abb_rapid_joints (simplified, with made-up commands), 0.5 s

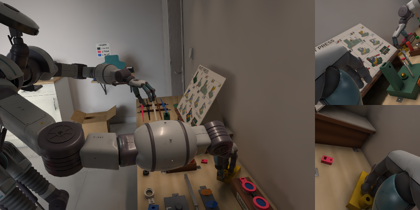R joints 90 43 -66 56 102 -53 -47, 930 -361 44, 7 8 -99, 70 71 11, 36, tips 22 29 153, 33 86 154, 9 86 154. L joints 67 73 -52 122 74 -24 3, 671 220 177, 36 -34 -87, -64 59 -49, 54, tips 22 -21 153, 34 -95 155, 9 -95 154. Torso joints 472. Base. Camera 627 -1089 580, 7 95 -31, 99 -10 -6
T_ROB_R: MoveAbsJ [90.2,43.1,-65.7,55.8,101.6,-53.4,-46.6], v10, fine, tool0;
T_ROB_R: g_MoveTo 36.3;
T_ROB_R: Set_thumb [21.7,29.4,152.9];
T_ROB_R: Set_index [33.4,86.2,154.4];
T_ROB_R: Set_middle [9.2,86.0,154.3];
T_ROB_L: MoveAbsJ [66.8,73.3,-51.7,121.8,73.6,-23.6,2.5], v10, fine, tool0;
T_ROB_L: g_MoveTo 54.0;
T_ROB_L: Set_thumb [21.6,-20.8,153.3];
T_ROB_L: Set_index [33.9,-95.5,154.6];
T_ROB_L: Set_middle [9.4,-95.0,154.0];
Set_torso [472.0];
Set_base [0.0,0.0,0.0];

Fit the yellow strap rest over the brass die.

T_ROB_R: MoveAbsJ [89.9,42.9,-65.6,55.6,101.5,-53.2,-46.8], v10, fine, tool0;
T_ROB_R: g_MoveTo 25.6;
T_ROB_R: Set_thumb [21.8,35.0,153.3];
T_ROB_R: Set_index [33.4,80.5,154.3];
T_ROB_R: Set_middle [9.1,80.4,154.6];
T_ROB_L: g_MoveTo 53.8;
T_ROB_L: Set_thumb [21.7,-20.8,153.4];
T_ROB_L: Set_index [33.8,-95.9,154.6];
